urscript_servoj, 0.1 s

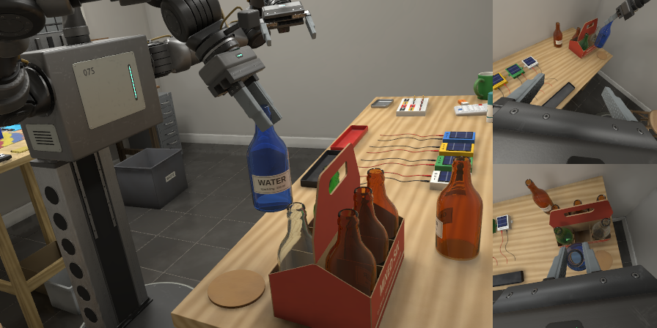R joints 122 24 -112 81 -67 3 -33, 705 -219 278, 54 2 -84, 3 -100 0, 29. L joints 97 61 -55 111 -70 18 -83, 547 267 362, 48 -67 -56, -82 -57 -2, 110. Torso joints 646. Camera 1002 -791 446, -49 80 -35, 87 48 -13
servoj([2.1247, 0.4145, -1.9470, 1.4154, -1.1741, 0.0476, -0.5843]) # right
rq_move(188) # right
servoj([1.6911, 1.0731, -0.9640, 1.9292, -1.2163, 0.3055, -1.4481]) # left
rq_move(0) # left
set_torso([0.646])

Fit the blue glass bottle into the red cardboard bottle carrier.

servoj([2.0894, 0.3637, -1.9802, 1.2144, -1.1363, 0.1055, -0.7126]) # right
rq_move(255) # right
servoj([1.6901, 1.0741, -0.9641, 1.9283, -1.2157, 0.3062, -1.4496]) # left
